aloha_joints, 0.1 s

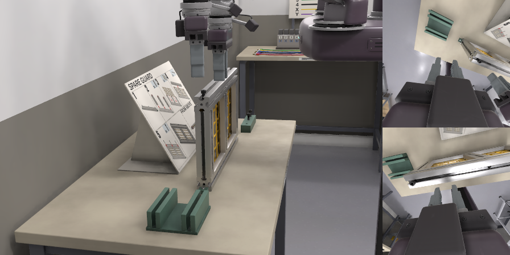R joints -47 32 28 85 0 35 47, 353 121 294, 1 0 -100, 0 -100 0, 28. L joints 24 13 28 109 -1 30 -11, 366 326 342, 0 1 -100, 20 -98 -1, 28. Torso joints 959. Base. Camera 99 1432 537, 24 -93 -28, -97 -24 -3
[0.412, 0.235, 0.480, 1.904, -0.018, 0.519, -0.192, 0.30, -0.816, 0.550, 0.486, 1.484, -0.006, 0.615, 0.822, 0.30, 0.959, 0.000, 0.000, 0.000]

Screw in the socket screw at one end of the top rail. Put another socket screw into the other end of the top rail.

[0.356, 0.210, 0.515, 1.904, -0.004, 0.508, 0.271, 0.30, -0.760, 0.468, 0.538, 1.668, -0.009, 0.472, 0.760, 0.30, 0.961, 0.000, 0.000, 0.000]
